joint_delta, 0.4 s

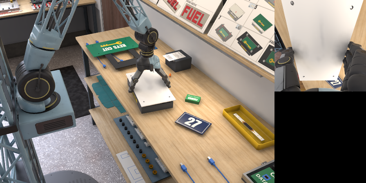R joints -3 24 8 125 -9 28 23, 582 82 65, 5 -1 -100, 99 -10 5, 152, tips 0 -96 174, 30 93 176, 0 94 176, -30 94 176. Torso joints 488. Camera 98 -1019 869, 29 77 -57, 93 -37 -2

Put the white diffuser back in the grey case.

R499503499501500496502499t500534510i500483506m500482506r500480506
